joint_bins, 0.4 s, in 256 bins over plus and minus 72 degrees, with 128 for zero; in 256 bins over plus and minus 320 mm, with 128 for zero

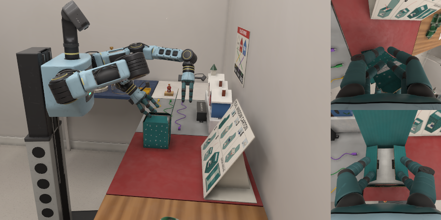R joints 109 -3 -108 114 -117 94 40, 413 48 978, 71 -13 -69, -19 -98 0, 62, tips 19 -40 131, 19 38 132, -19 35 129, -19 -35 129. L joints 103 20 -104 56 133 -78 110, 581 49 1036, -9 -49 -87, -16 -85 50, 5, tips 19 11 131, 19 -11 131, -19 -10 131, -19 10 131. Torso joints 684. Base. Camera 358 -1272 1466, 8 94 -34, 100 -8 2

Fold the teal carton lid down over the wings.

128 128 128 128 128 128 128 149 128 128 128 128 128 128 128 130 128 128 126 128 129 132 128 136 127 130 131 12 128 128 128 128 128 128 128 128 128 128 128 128 128 128 128 128
